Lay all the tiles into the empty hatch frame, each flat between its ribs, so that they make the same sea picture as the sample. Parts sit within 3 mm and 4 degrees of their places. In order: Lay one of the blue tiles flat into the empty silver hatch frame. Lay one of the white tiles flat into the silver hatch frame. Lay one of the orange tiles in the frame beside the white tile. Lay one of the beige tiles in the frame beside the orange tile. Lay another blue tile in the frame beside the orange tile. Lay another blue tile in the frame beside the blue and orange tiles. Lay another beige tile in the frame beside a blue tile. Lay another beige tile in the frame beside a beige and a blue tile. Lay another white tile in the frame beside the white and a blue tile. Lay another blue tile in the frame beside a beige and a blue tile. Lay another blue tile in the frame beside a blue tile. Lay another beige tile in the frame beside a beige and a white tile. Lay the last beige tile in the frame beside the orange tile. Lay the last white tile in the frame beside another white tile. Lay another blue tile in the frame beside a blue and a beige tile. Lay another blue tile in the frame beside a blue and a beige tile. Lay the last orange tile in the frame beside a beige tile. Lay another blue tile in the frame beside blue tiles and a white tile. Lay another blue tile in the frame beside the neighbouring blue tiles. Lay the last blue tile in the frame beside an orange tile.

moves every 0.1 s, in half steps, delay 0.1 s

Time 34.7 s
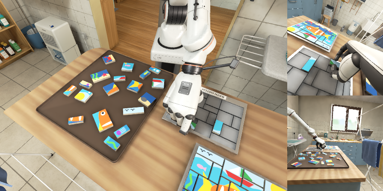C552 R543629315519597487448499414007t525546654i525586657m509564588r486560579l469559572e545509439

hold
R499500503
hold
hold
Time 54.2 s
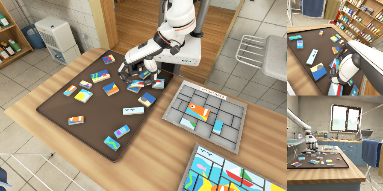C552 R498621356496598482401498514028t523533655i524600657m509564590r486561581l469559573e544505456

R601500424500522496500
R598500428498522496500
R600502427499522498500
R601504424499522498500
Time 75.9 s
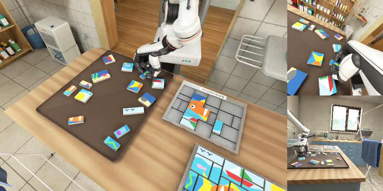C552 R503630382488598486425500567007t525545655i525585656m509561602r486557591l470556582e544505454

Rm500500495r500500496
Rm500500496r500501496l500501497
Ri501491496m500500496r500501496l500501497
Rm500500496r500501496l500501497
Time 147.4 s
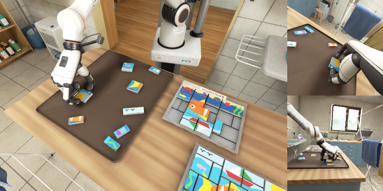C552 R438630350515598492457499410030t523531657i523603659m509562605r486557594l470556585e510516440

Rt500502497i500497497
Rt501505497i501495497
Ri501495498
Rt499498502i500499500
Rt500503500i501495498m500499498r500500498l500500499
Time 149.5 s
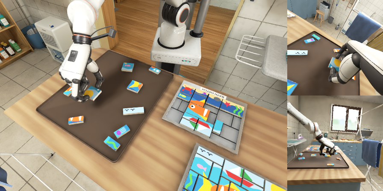C552 R453621346515598492456499410027t524533656i523599657m509563589r486560580l469559573e521510445

R610496473
R612498472499502498500
R608498474
R602498475
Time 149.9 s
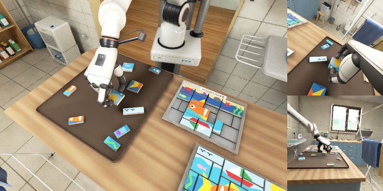C552 R478621339515599491454499411028t524533656i523599657m509564589r486561580l469559572e532507449

R598498477499502498500
R590498479
R581496479
R573498481501502497500
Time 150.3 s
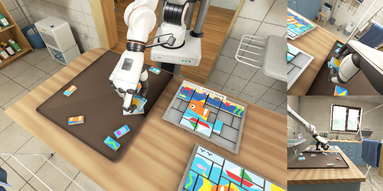C552 R497621335515598491453499412028t524533656i523599657m509564589r486561580l469559572e538506452

R570496483
R570496483
R568498483
R564500485499502498500
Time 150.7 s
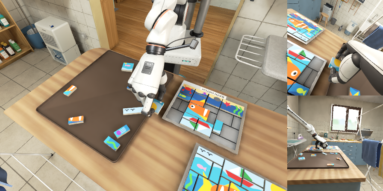C552 R515621330515598491452499412028t524533656i523599657m509564589r486561580l469559572e541506452

R563502486
R553506489
R543508492
R530508494
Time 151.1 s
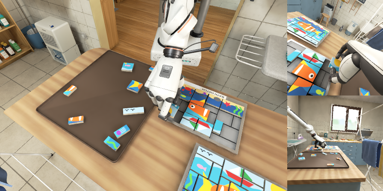C552 R527621326515598491451499413028t524533656i523599657m509564589r486561580l469559572e543506451

R518508495
R506510499
R501508502
R499506503
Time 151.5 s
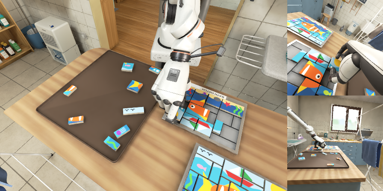C552 R533624325515598491451499413028t524533656i523599657m509564589r486561580l469559572e543506449

Rt500513495
R499500503
hold
R498498501500502500500
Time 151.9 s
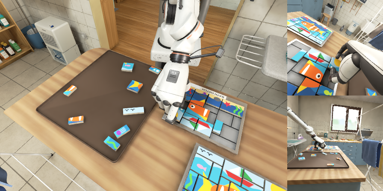C552 R533625325515598491451499413027t523533656i523600657m509564589r486561580l469559572e543506448

hold
hold
R501498502
hold
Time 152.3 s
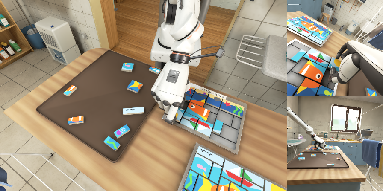C552 R533625325515598491450500413027t523533656i523600657m509564589r486561580l469559572e543506448

R499500503
R499504503
R500508504500498500500
R500510504
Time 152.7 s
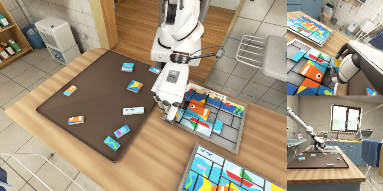C552 R533626325515598491450499413027t523533656i523600657m509564589r486561580l469559572e543506448

R499508503
R498508501
R498508501
R499506503
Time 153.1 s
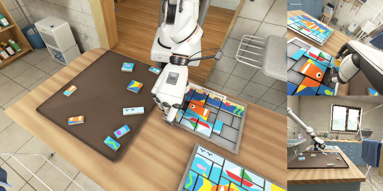C552 R533628325515598491451500413027t523533656i523600657m509564589r486561580l469559572e543507447

hold
hold
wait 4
R496500502
hold
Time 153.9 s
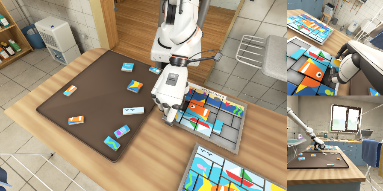C552 R533629325515598491451499413027t523533656i523600657m509564589r486561580l469559572e543507446

hold
Rt500510496i501490497
Rt500504499i501496499
Rt500500501i500501500
R499492503t499499502
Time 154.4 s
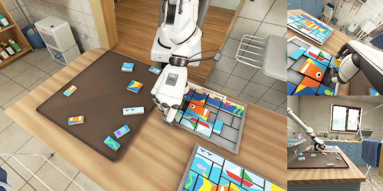C552 R532629325515598491451499413028t524533656i524600657m509564589r486561580l469559572e543507446

R499482503t498499503i499502500
R500482500t499499502i499503502m500499502r500499502l500499502
Rt500500499m500499508r500498506l501497504
Rt501500498m500499508r500498504l501497507
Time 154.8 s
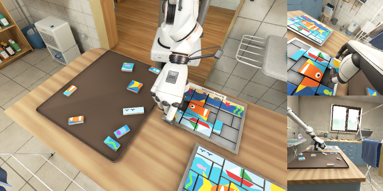C552 R532626325515598491451499413030t522531659i523602658m509563591r486560581l469558574e543506448

Rt500499499m500500509r500498509l501499505
R499498503t501501498i501497498m500499509r500498509l501499508
R489492505500504500500t501507498i501492498
R475486508500510500500t501508499i501492499
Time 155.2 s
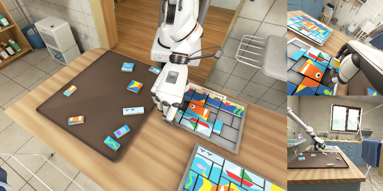C552 R532626325515598491450500413028t523532656i523601658m509562603r486557592l470555583e543506448

R454484515500518500500t500502498i500498498m499500500r500501500l500501500
R432486521500526500500t499496499i500498499m500500501r500500501l500501500
R409488528500536500500t500500499i500495500r500500501
R395490531501542502500t501505501i501496501
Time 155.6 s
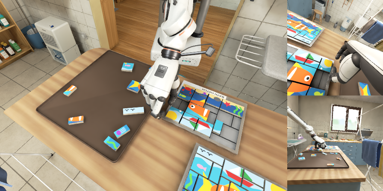C552 R520623329514598488437500422022t523535654i524595656m509561605r486557594l470556584e543506451

R387492533501546502500i500496500l500499500
R385494534499546503500t501505500i500498500r500500499
R385498534499546503500
R382498533502548504500t500499499i500498499m500501500
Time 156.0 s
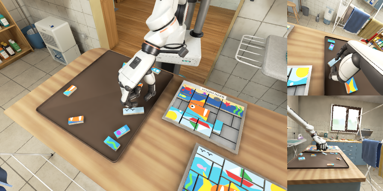C552 R495622336510598484414500448013t524541655i524591657m509561606r486557594l469555585e541506452

R384498532502548504500t500503498i501494497m500501497r500500497l501501498
R384498532502546504500t500498500i500499500m499500500r499500500l501500500
R387500533502546504500t500503500i500498500m500500499r500500499l501500499
R387500533502548504500t500500501i499503501m500500502r500500502l500500501
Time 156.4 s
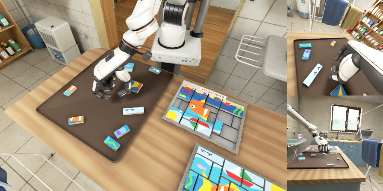C552 R469622343504598482402501481011t524542654i525588656m509562604r486557593l470555584e537507448

R384498532501548502500l500500501
R386498531501546502500
R386502531502546504500
R387506530502546504500
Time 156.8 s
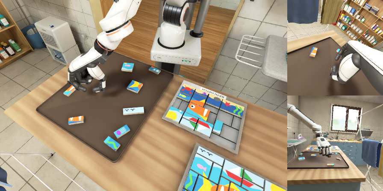C552 R443622351498598482401501517012t524543654i525590656m509562606r486557594l470555585e529510440

R402508527502540504500
R416512525502534504500
R443512516500524504500
R466512508499514503500
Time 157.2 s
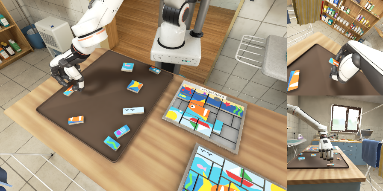C552 R425624356493598484409501541012t524543654i525590656m509562606r486557594l470555585e518516431

R485508505501506502500
R497506504
hold
hold
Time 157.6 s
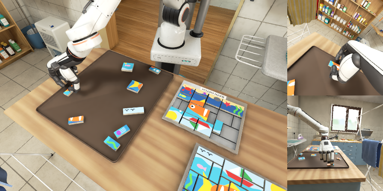C552 R420627357492598484412500547012t524543654i525590656m509562606r486557594l470555585e515519428

hold
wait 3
R503498501
hold
hold
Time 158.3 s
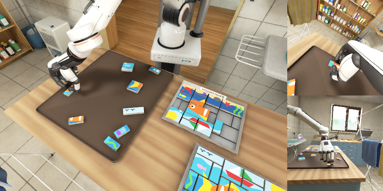C552 R420627357491598484412500547012t524543654i525590656m509562606r486557594l470555585e515519428

hold
R501502502500502500500
R501508502
R501512502
R502512504
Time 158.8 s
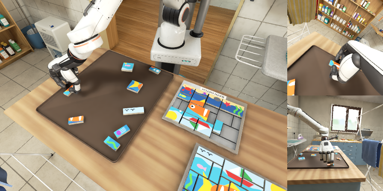C552 R420628357491598485412500548012t524543654i525590656m509562606r486557594l470555585e515519428

R502508504
R501504502
hold
hold
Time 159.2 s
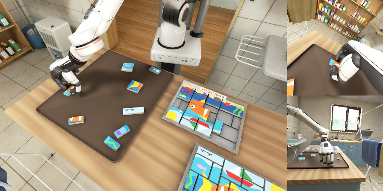C552 R420630357491598484412500548012t524543654i525590656m509562606r486557594l470555585e514520427

Rt500503500i500498500
Rt500505500i501495500
hold
Rt500503500i501495500
Rt500499500i500499500
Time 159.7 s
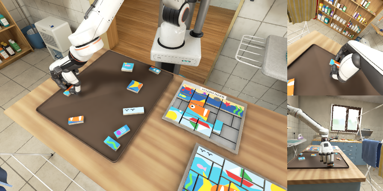C552 R420630357491598484412500548006t524547654i525587657m509562606r486557594l470555585e514520427

R501500502t500502498i500496498m500500497r500500497l501501498
Rt501506497i501493496m500499495r500500496l501501496
Rt501508497i501492496r500500496
Rt501509497i502491496m500500495r500500496l501501496
Rm500500495r500500496l501501497
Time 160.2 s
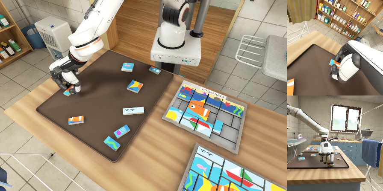C552 R420630357491598484412500548006t525546654i525586656m509561601r486557590l470556581e514520427

Rm500500496r500500496l501501497
Ri501491496m500500496r500501496l500500497
Rm500500496r500501496l500500497
R501496502m500500496r499501496l500501497
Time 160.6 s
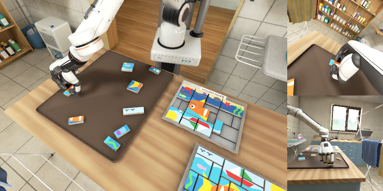C552 R420630357491598484412500548006t525546654i526586657m509561596r486557585l470557577e514520427

R501484502m500501496r499501497l500501497
R503470501
R511466499m500502498r500502498l500501498
R525468496
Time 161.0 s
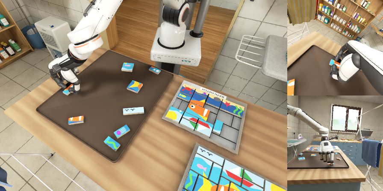C552 R420627357491598485412500548007t525546655i525586657m509562591r486558581l469558573e515519428

R547476492
R569480485m500501499r499502499
R592486478500502500500
R606492475
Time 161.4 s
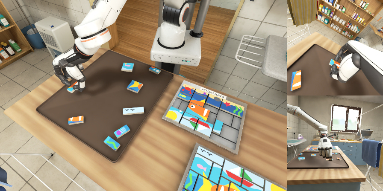C552 R430622355491598484412500548007t525546655i525586657m509564589r486560580l469559572e521516430

R613496476
R613498476
R614500473
R613500474
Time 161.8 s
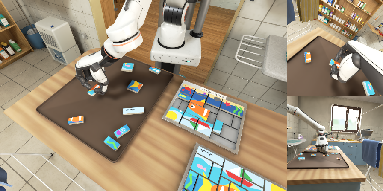C552 R454621349490598484413499549008t525546655i525586657m509564589r485561579l469559572e530513432

R613498474
R615498475
R611500475
R611500475
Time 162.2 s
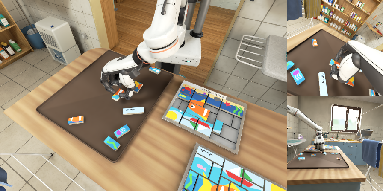C552 R476621344490598484413499549008t525546655i525586656m509564589r485561579l469559572e537512431

R613498474501500497500
R614498473
R614500473
R612500472
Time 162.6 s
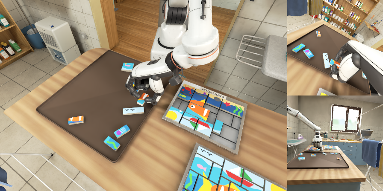C552 R504621337490598485413499549008t525546655i525586656m509564589r485561579l469559572e544513428

R612500472498500496500
R613500474
R613500474
R613500474501500497500
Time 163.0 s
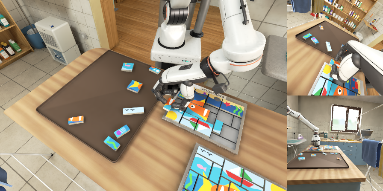C552 R529621331490598484413499550008t525546655i525586656m509564589r485561579l469559572e552516422

R613502474
R608502474
R596506476
R578508481498500496500
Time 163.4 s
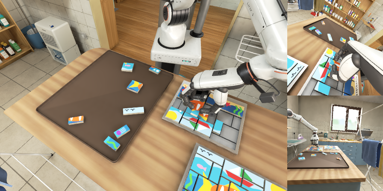C552 R553621325490598485414499550008t525546655i525586656m509564589r485561579l469559572e562523415

R552510487
R530510494
R512510496
R504506498
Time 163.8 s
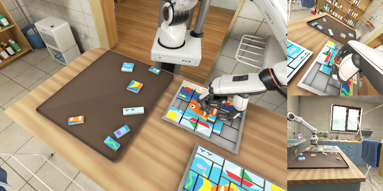C552 R566623322490598485414499551008t525546655i525586656m509564589r485561579l469559572e568528411

R498504501
R497504504
hold
hold
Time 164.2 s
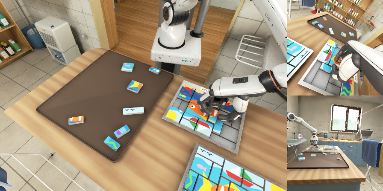C552 R567625322491598484414500550008t525546655i525586656m509564589r485561579l469559572e568528410

hold
hold
hold
R496498502
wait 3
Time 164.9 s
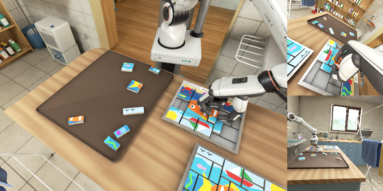C552 R566625322491598484414500550008t525546655i525586656m509564589r485561579l469559572e568528410

R499500503500498500500
R497502504500496500500
R497506504500496500500
R498508501
R498508501
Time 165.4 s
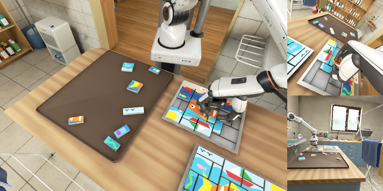C552 R566626322492598484412500548008t525546655i525586656m509564589r485561579l469559572e568528411

R499506503
R499504503
R499502503
hold
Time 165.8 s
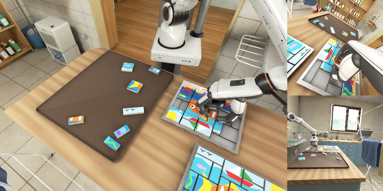C552 R566628322492598484412500548008t525546655i525586656m509564589r485561579l469559572e568528410

R498500501
R498500501
hold
hold
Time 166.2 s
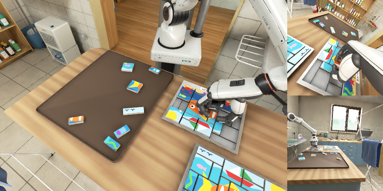C552 R566629322492598484412500548008t525546655i525586657m509564589r485561579l469559572e568528410

Rt500505498i501496498
Rt500500501i500499500
R499496503t500499500i500501500
R499492503t500498500i500502500
R498490501
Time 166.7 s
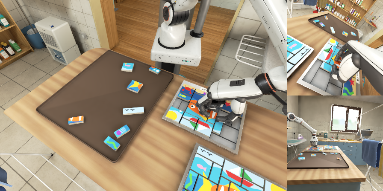C552 R566628322492598484412500548008t524546655i525586657m509564589r485561579l469559572e568528410

Rm500498506r500498505l501498504
Rm500497510l500498504
Rm500497511r500498509l501497508
Rt500501500m500500509r500498507l500499505
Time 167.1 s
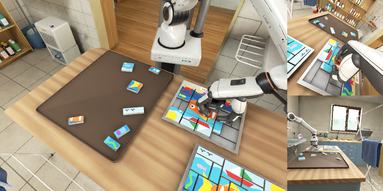C552 R566627322492598484412500548010t524544655i525588657m509563592r485559582l469558574e568528410

R493494504500502500500t500499500i499503500m500501506r500500505l501500504
R482486505500506500500m500500503r500500503l501500502
R461480507500514500500m500500502r500500503l501500502
R439480508500522500500l500500502
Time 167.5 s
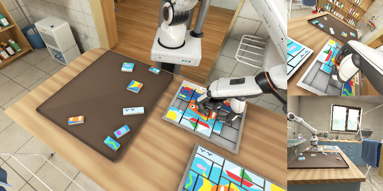C552 R565626322491598485413500550011t524544655i525590657m509562604r486558591l469556581e567528410

R414484512500530500500r500499502l501500502
R395486513500538500500
R388490514500542500500l501499501
R384494514500544500500
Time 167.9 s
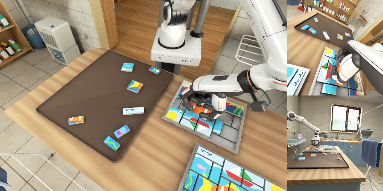C552 R547623324488598487427501568012t524543655i524591657m509561605r486557594l470556584e559527409

R382498515501544502500
R382498515501544502500
R380500516501544502500
R380504516501544502500
